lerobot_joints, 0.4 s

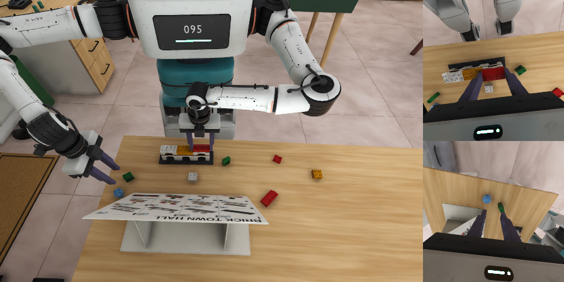R joints 103 69 -121 113 -85 63 -46, 399 -295 110, 2 20 -98, -100 7 0, 41. L joints 82 14 -102 118 77 -82 -78, 291 7 92, 0 0 -100, 7 100 0, 62. Torso joints 359. Base. Camera 706 16 741, -56 4 -83, 6 100 1
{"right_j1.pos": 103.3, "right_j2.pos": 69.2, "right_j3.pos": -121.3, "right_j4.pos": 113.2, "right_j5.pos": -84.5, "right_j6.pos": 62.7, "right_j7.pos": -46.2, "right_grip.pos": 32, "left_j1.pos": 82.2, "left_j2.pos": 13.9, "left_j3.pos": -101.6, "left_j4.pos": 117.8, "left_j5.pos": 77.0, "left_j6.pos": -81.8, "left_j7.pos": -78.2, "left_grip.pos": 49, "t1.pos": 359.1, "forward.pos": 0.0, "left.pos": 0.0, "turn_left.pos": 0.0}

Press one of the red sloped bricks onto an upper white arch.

{"right_j1.pos": 103.3, "right_j2.pos": 69.2, "right_j3.pos": -121.3, "right_j4.pos": 113.1, "right_j5.pos": -84.5, "right_j6.pos": 62.7, "right_j7.pos": -46.2, "right_grip.pos": 32, "left_j1.pos": 82.5, "left_j2.pos": 13.7, "left_j3.pos": -101.1, "left_j4.pos": 117.9, "left_j5.pos": 77.7, "left_j6.pos": -82.3, "left_j7.pos": -78.1, "left_grip.pos": 41, "t1.pos": 359.2, "forward.pos": 0.0, "left.pos": 0.0, "turn_left.pos": 0.0}
